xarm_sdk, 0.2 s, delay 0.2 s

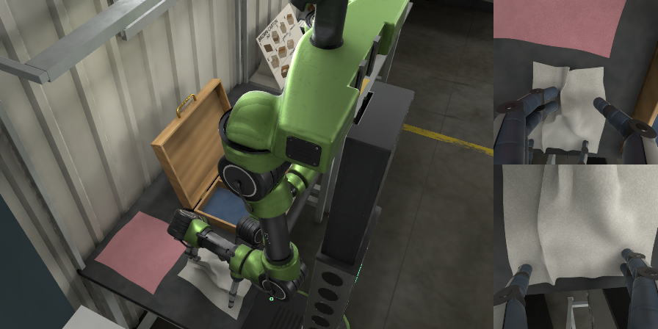R 157 152 15, 0 0 -100, 0 -100 0, 126, tips 0 -75 145, 12 74 146, -12 74 147. L 330 120 73, 0 0 -100, 1 -100 0, 52, tips 0 35 145, 12 -34 146, -12 -34 146. Base. Camera -185 785 1357, 31 -61 -73, -89 -45 0
right.set_servo_cartesian([156.6, 152.2, 15.4, -180.0, 0.1, -0.2])
right.set_gripper_position(850)
right.move_thumb(0.0, -75.1, 145.4)
right.move_index(11.5, 74.2, 146.4)
right.move_middle(-11.5, 74.0, 146.6)
left.set_servo_cartesian([329.5, 120.2, 72.8, -179.9, -0.1, 0.3])
left.set_gripper_position(348)
left.move_thumb(0.0, 34.9, 145.3)
left.move_index(11.5, -34.0, 146.3)
left.move_middle(-11.5, -33.6, 146.4)
base.move(0.0, 0.0, 0.0)

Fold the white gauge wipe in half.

right.set_servo_cartesian([156.7, 151.1, 14.2, -180.1, 0.1, -0.1])
right.set_gripper_position(790)
right.move_thumb(0.0, -71.7, 147.0)
right.move_index(11.5, 72.2, 147.4)
right.move_middle(-11.5, 69.9, 147.6)
left.set_servo_cartesian([329.5, 121.2, 72.1, -180.0, -0.1, 0.3])
left.set_gripper_position(282)
left.move_thumb(0.0, 29.9, 145.3)
left.move_index(11.5, -29.1, 146.3)
left.move_middle(-11.5, -28.6, 146.4)
base.move(0.0, -0.2, 0.0)
